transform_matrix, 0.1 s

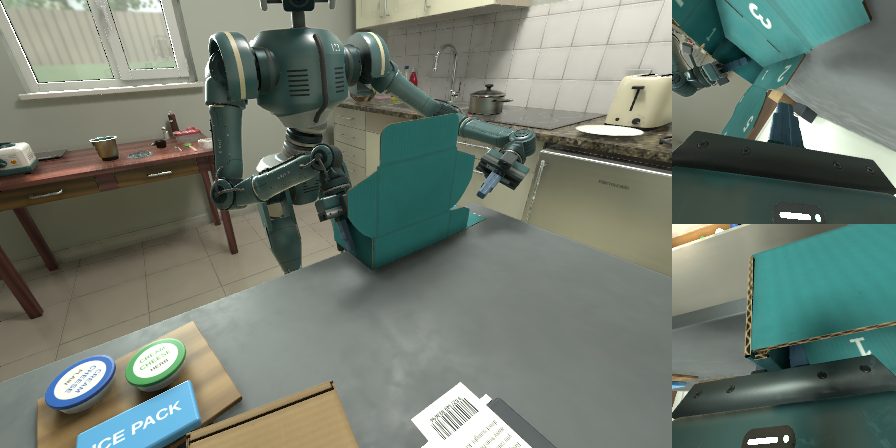R 453 -109 830, 52 1 -85, 0 100 1, 13. L 528 228 899, 16 -90 -41, 87 32 -37, 0. Base. Camera 948 -443 1203, -76 44 -47, 52 85 -4
right matrix: -0.853 -0.001 0.522 0.453 0.003 1.000 0.007 -0.109 -0.522 0.007 -0.853 0.830; gripper: 0.013
left matrix: -0.464 0.871 0.159 0.528 0.297 0.322 -0.899 0.228 -0.834 -0.370 -0.408 0.899; gripper: 0.000
base: 0.000 0.000 0.000

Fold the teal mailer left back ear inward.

right matrix: -0.850 -0.001 0.527 0.454 0.003 1.000 0.005 -0.110 -0.527 0.006 -0.850 0.825
left matrix: -0.590 0.782 0.200 0.531 0.257 0.417 -0.872 0.229 -0.766 -0.463 -0.446 0.896
